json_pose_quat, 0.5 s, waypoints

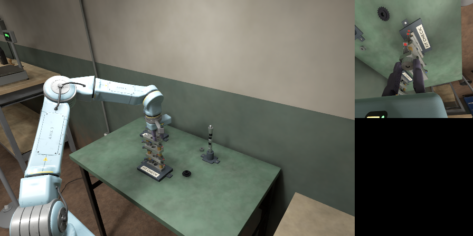R 581 65 203, 1 1 -100, -96 26 -1, 24. Base. Camera -26 -592 767, 67 58 -47, 63 -77 -5
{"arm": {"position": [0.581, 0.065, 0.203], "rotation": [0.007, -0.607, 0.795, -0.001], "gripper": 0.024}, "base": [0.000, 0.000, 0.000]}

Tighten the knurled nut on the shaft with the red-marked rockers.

{"arm": {"position": [0.589, 0.074, 0.201], "rotation": [0.005, -0.175, 0.985, 0.004], "gripper": 0.000}}
